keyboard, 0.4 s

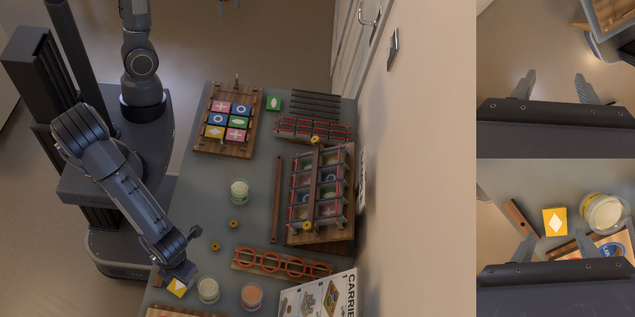R -144 1164 393, 0 100 1, 83 0 -56, 65. L -18 1022 1312, 0 100 0, -72 0 -69, 65. Base. Camera 1245, 1 83 55, 100 -1 0

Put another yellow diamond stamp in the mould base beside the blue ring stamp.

R> a1 f11
